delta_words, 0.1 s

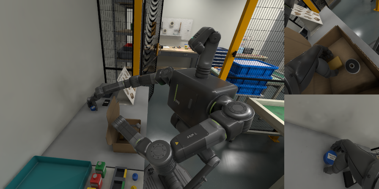R -412 705 948, 0 100 0, -85 0 52, 76, tips 15 1 124, 21 92 126, 4 92 125, -13 93 122, -28 94 107. L -79 683 627, 0 100 0, -2 0 -100, 53, tips 15 -13 125, 21 -80 125, 4 -81 126, -13 -82 122, -28 -87 109. Base. Camera 1523, 3 49 87, 100 -5 0

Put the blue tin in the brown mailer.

R right 0 close 1t500500500i500500500m500500500r500500500l500500500 L right 0 tipaway 0 open 1t500500500i500500500m500500500r500500500l500503500 B500500500
